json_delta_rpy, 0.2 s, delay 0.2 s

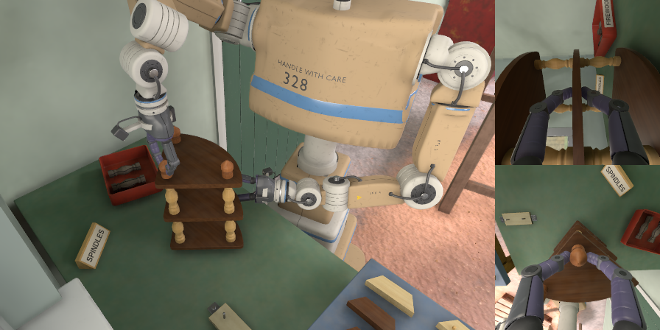R 437 -227 294, 0 1 -100, -40 -92 0, 21, tips 0 -17 145, 0 20 146. L 304 -179 137, 36 -93 1, 0 0 -100, 5, tips 0 11 145, 0 -11 145. Base. Camera 870 202 802, -67 -35 -66, -46 89 0

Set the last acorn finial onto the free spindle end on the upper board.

{"right": {"position": {"x": 0.2, "y": -0.3, "z": -1.1}, "rotation": {"roll": 0.2, "pitch": 0.0, "yaw": -23.8}, "grip": 0.05}, "left": {"grip": 0.00}}
